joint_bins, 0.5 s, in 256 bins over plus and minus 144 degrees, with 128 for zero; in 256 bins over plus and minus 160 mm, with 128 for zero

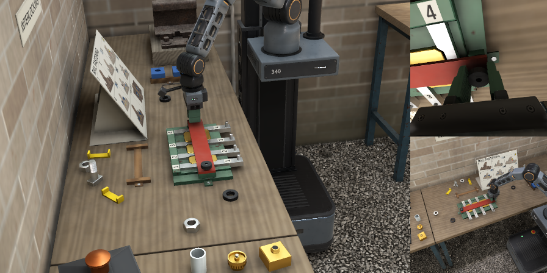R joints 48 51 88 0 41 39, 400 -385 56, 0 0 -100, -100 -4 0, 29. Torso joints 541. Base. Camera 1994 -500 874, -87 8 -49, 12 99 -4

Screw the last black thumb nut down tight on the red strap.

128 128 128 128 128 184 0 128 128 128 128
